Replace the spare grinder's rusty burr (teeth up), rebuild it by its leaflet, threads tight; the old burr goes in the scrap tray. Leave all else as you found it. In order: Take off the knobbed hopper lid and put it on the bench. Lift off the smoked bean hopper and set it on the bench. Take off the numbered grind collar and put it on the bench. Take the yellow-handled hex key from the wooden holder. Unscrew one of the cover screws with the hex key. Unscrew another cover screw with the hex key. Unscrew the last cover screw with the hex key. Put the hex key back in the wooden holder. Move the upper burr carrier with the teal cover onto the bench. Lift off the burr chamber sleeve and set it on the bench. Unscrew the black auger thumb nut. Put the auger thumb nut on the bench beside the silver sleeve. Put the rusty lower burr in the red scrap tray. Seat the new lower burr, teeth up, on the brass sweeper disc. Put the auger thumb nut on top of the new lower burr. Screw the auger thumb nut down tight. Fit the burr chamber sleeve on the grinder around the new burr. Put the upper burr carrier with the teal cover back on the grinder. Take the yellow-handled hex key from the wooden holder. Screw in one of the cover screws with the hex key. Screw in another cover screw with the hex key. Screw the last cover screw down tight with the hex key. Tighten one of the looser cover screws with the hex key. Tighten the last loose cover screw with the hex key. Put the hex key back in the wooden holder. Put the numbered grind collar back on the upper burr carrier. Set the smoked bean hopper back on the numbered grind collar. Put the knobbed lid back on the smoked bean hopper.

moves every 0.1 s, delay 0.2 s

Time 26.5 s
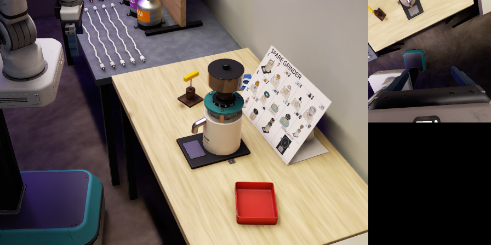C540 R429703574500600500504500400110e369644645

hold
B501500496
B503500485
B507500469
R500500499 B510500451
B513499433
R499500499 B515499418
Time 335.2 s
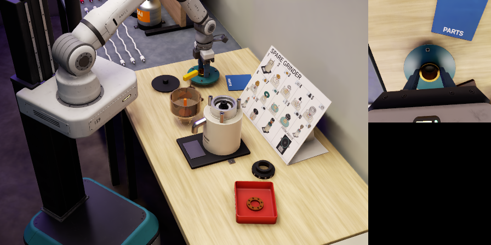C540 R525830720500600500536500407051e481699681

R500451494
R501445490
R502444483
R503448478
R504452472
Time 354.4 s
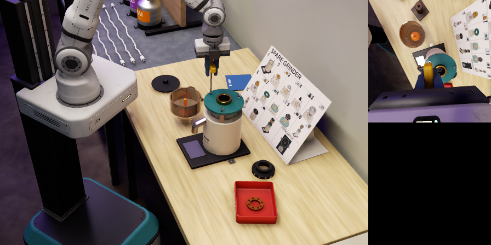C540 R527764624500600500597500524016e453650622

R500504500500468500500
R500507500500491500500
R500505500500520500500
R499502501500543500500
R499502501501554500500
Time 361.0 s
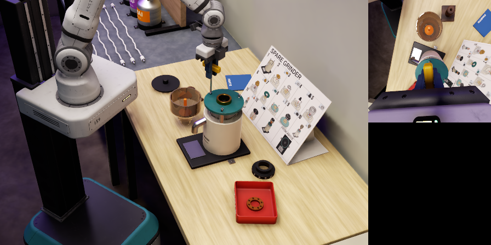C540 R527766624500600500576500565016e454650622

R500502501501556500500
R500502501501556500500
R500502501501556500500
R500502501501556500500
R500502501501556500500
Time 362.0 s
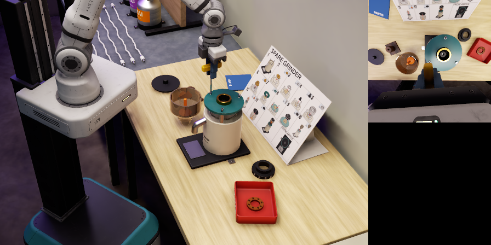C540 R527766624500600499536499407016e454650622

R501502501501556499500
R501502501501556499500
R501502500501557499500
R501502500501557499500
R501502500501556499500
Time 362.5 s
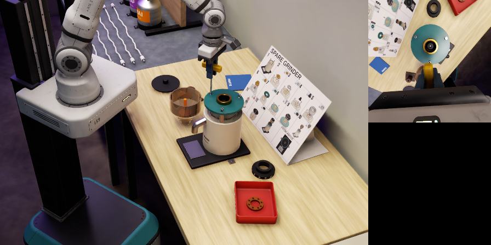C540 R527766624500600499439499421016e454650622

R501502500501556499500
R501502500501556499500
R501502500501556499500
R500502500501556500500
R500502500500556500500
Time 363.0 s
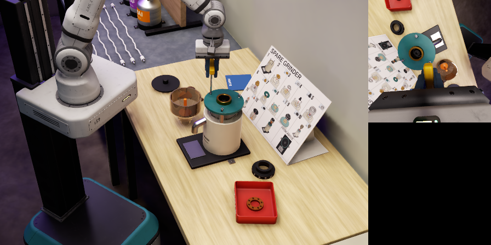C540 R527766624500600500401500510016e454650622

R500501500500556500500
R500501500500556500500
R500501500500553500500
R500501500500534500500
hold
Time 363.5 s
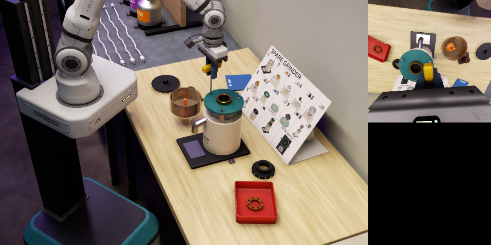C540 R527766624500600500465500594016e454650622

hold
hold
R500498500
R500495500500497500500
R500495500500478500500
R500497500500457499500
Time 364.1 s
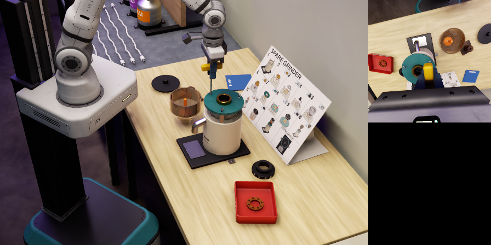C540 R527766624500600500475500597016e454650622

R500499500500447500500
R500500500500445500500
R500500501500445500500
R500500501500445500500
R500500501500445500500
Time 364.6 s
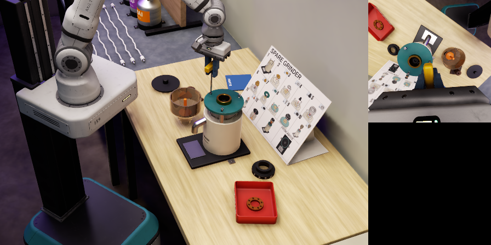C540 R527765624500600500412500547016e453650622

R500500500500445500500
R500499500500445500500
R500499500499445500500
R500500500499445500500
R500500501500445500500
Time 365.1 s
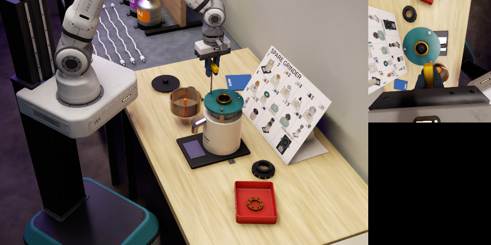C540 R527764624500600500419500441016e453650622

R500500500500445500500
R499500500500445500500
R499500500500445500500
R499499500500445500500
R500499500499444500500
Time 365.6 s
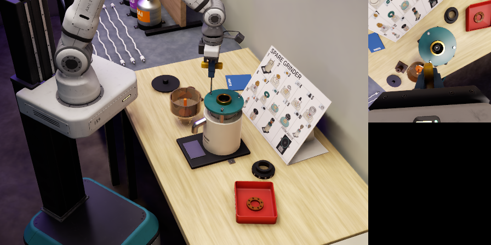C540 R527765624500600500508500400016e453650622

R500500500499444500500
R500500500500445500500
R499500500500445500500
R499500500500445500500
R500500500500445500500
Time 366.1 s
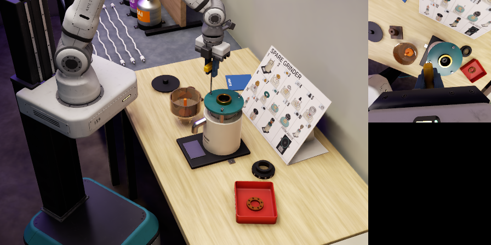C540 R527765624500600500589500455016e453650622

R500500499500445500500
R500500499500445499500
R500499500500445499500
R500500500499449500500
R500504500499467500500
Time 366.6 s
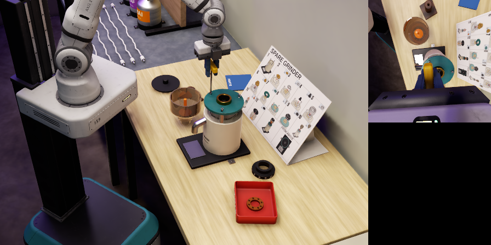C540 R527765624500600500590500543016e453650622

R500507500500491500500
R499505500501521500500
R499502501501543500500
R500502501501554500500
R500502501501556501500
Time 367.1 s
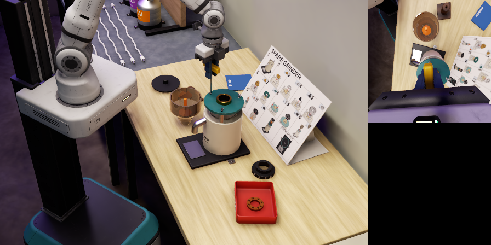C540 R527766624501600500581500558016e454650622

R500502501501556501500
R500502501501556500500
R500502501501556500500
R500502501501556500500
R500502501501557500500
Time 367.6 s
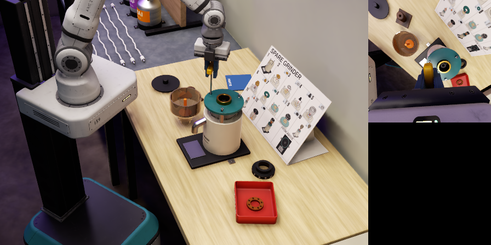C540 R527766624500600499593500462016e454650622

R500502501501557500500
R501502501501556500500
R501502501501556500500
R501502501501556500500
R501502501501556499500
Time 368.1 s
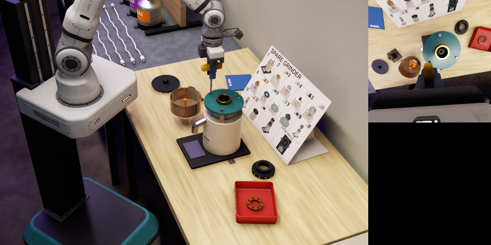C540 R527766624500600499506499400016e454650622

R501502501501556499500
R501502501501557499500
R501502500501557499500
R501502500501556499500
R501502500501556499500
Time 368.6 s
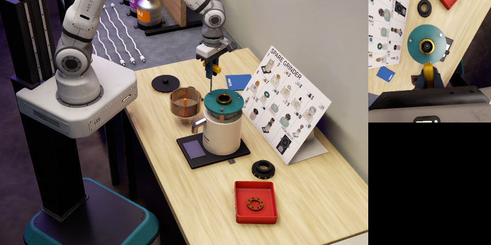C540 R527766624500600499418499443016e454651622

R501502500501556499500
R501502500501556499500
R500502500501556499500
R500501500500557500500
R500501500500557500500
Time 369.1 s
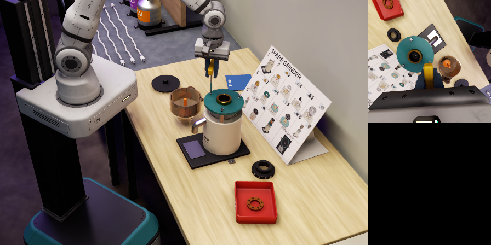C540 R527766624500600500405500530016e454651622

R500501500500556500500
R500501500500552499500
R500501500500533500500
R500501500500513500500
hold
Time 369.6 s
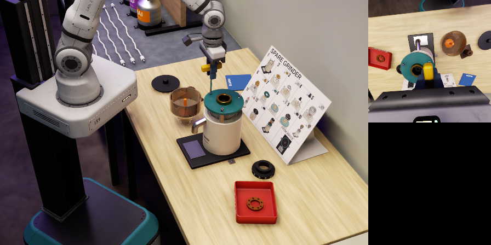C540 R527766624500600500473500596016e454650622

hold
R500498500
R500495500500496500500
R500495500500477500500
R500497500500457500500
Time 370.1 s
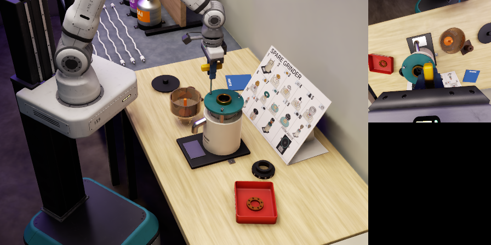C540 R527765624500600500473500596016e453650622

R501499500500447500500
R501500500500445500500
R500500500500445500500
R500500501500445500500
R500500501500445500500
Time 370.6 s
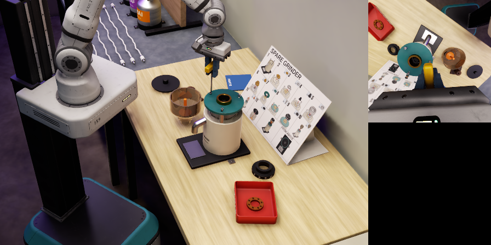C540 R527765624500600500412500547016e453650622

R500500500500445500500
R500499500500445500500
R499499500499445500500
R499500501499445500500
R500500501500445500500
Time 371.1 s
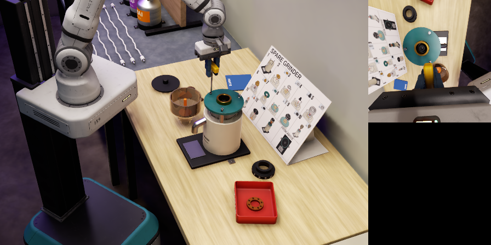C540 R527765624500600501414500450016e453650622

R500500500500445500500
R500500500500445500500
R499500500499445500500
R499500500499445500500
R499499500500445500500
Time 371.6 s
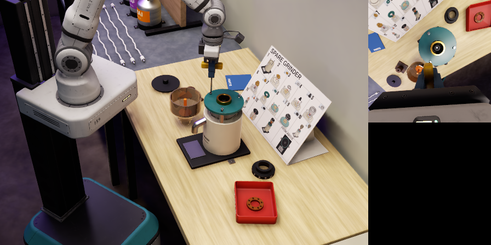C540 R527765624500600500498500400016e453650622

R500499500500445500500
R500500500500445500500
R500500500500444500500
R499500500500444500500
R499500499499445500500
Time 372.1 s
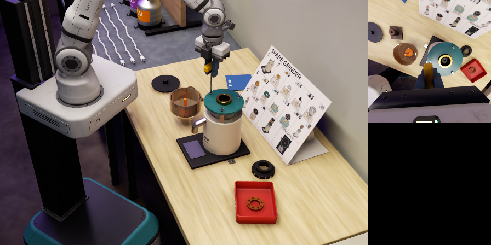C540 R527765624500600500589500455016e453650622

R500500499499445499500
R500499500500445500500
R500499500500445500500
R500501500500449500500
R500504500500467500500
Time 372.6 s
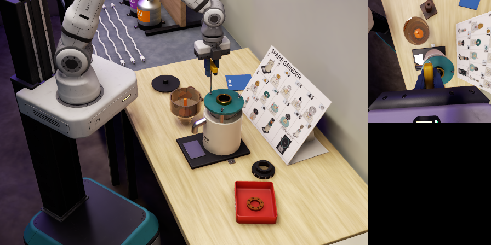C540 R527765624500600500585500552016e453650622

R500506500500491500500
R500505500500521500500
R499503501501544500500
R499502501501554500500
R500502501501556500500
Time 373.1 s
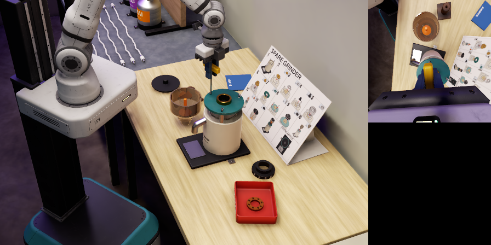C540 R527766624500600500581500558016e454650622

R500502501501556501500
R500502501501556501500
R500502501501556500500
R500502502501556500500
R500502502501556500500
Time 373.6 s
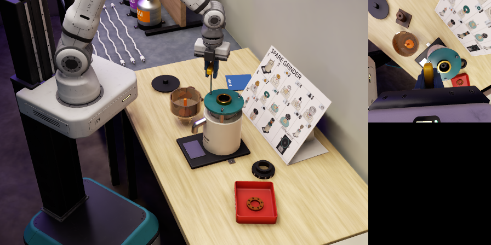C540 R527766624500600499588500453016e454650622

R501502501501556500500
R501502501502556500500
R501502501502556499500
R501502501501556499500
R501502501501556499500
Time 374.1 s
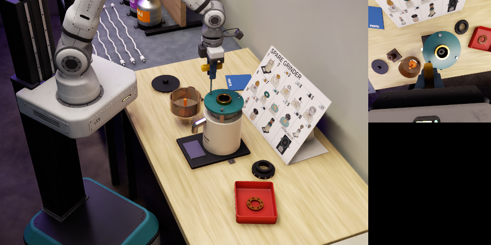C540 R527766624500600499516499401016e454651622

R501502501501556499500
R501502501502556499500
R501502501501556499500
R501502500501556500500
R501502500501556499500
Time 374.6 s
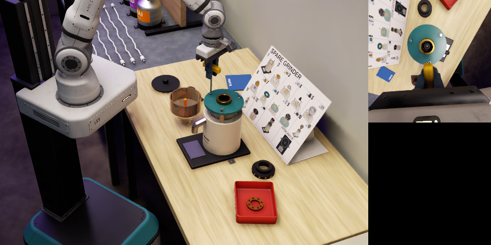C540 R527766624500600499418499443016e454650622

R501502500501557499500
R501502500501557499500
R501501500501556499500
R500501500501556499500
R500501500500556500500
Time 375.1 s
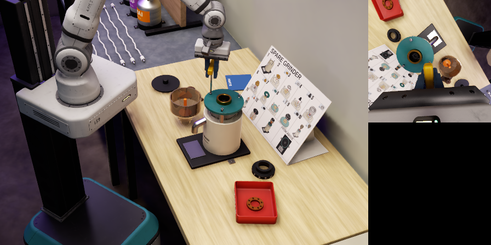C540 R527766624500600500405500531016e454651622

R500501500500556500500
R500501500500552500500
R500501500500533499500
R500501500500513500500
hold
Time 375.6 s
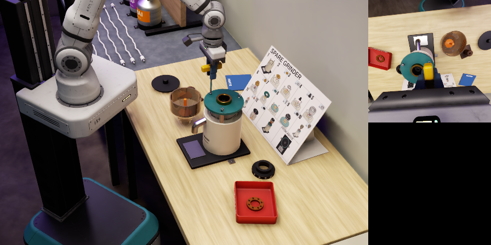C540 R527766624500600500473500596016e454650622

hold
R500497500
R500493500500498500500
R502488500500489500500
R503487500500478500500
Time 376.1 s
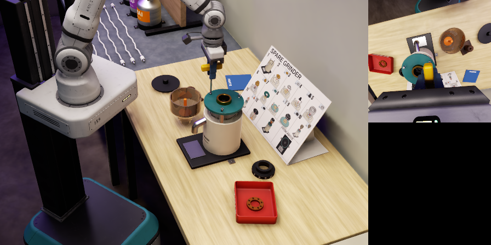C540 R527765624500600500474500597016e453650622

R505492499500464500500
R507497499500453500500
R508500498500448500500
R508500498500447500500
R508500499500447500500
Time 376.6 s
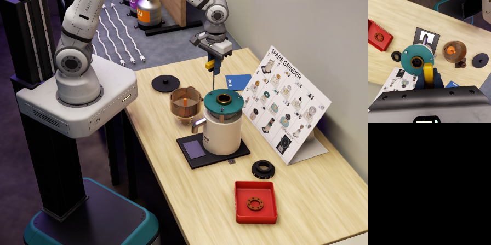C540 R529762623500600500425500566016e453650622

R508500499500447500500
R508500499500447500500
R507500498500447500500
R507500498500447499500
R507499499500446499500
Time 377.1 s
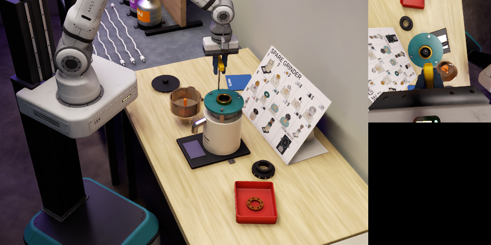C540 R534762623500600500403500474016e456652621

R507499499499446500500
R508500498499447500500
R508500498500447500500
R508500498500447500500
R507500499499447500500
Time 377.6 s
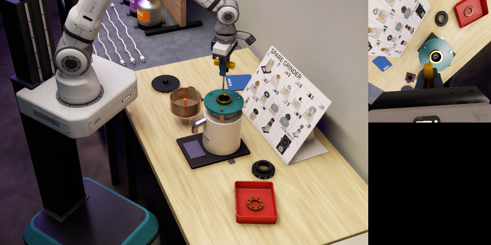C540 R538762622500600500468500405016e459653621

R508500499499447500500
R508500499500447500500
R507500498500446500500
R507499498500446499500
R507499499500447499500
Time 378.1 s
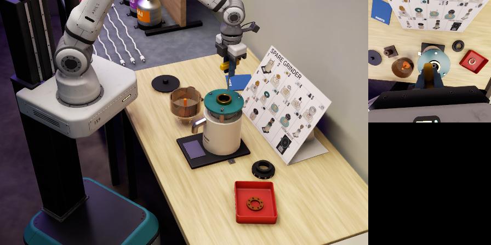C540 R542762621500600500561500421016e463655621

R508500499499447500500
R508500499499447500500
R508500499500447500500
R507500498500447500500
R507500498500447499500
